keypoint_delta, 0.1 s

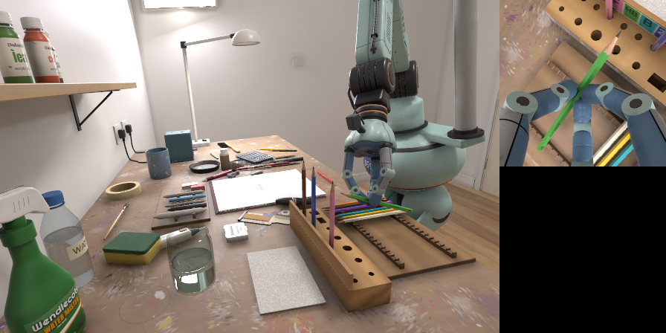R 205 228 477, -20 82 -54, -37 45 81, 4, tips 0 -15 149, 7 3 146, -7 3 146. Base. Camera 328, -2 30 95, 100 7 0

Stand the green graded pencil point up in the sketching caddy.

R510505505450457479449454469t500511496i494492495m506491495 B500500500
